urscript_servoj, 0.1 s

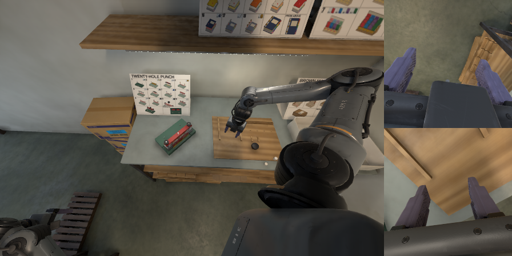R joints 69 105 -99 121 -61 -10 8, 227 -522 125, 1 0 -100, -100 -8 -1, 59. L joints 34 6 -4 74 22 -110 14, 604 303 151, 0 0 -100, 58 -82 0, 94. Torso joints 572. Base. Camera 200 -57 811, 30 -44 -85, -82 -57 0
servoj([1.1965, 1.8323, -1.7301, 2.1047, -1.0614, -0.1758, 0.1365]) # right
rq_move(94) # right
servoj([0.6013, 0.1094, -0.0631, 1.2936, 0.3783, -1.9143, 0.2456]) # left
rq_move(0) # left
set_torso([0.572])
set_base([0.000, 0.000, 0.0000])

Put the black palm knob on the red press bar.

servoj([1.1567, 1.9952, -1.8148, 2.1339, -0.9395, -0.1706, -0.1696]) # right
servoj([0.6011, 0.1091, -0.0639, 1.2915, 0.3783, -1.9116, 0.2461]) # left
set_torso([0.573])
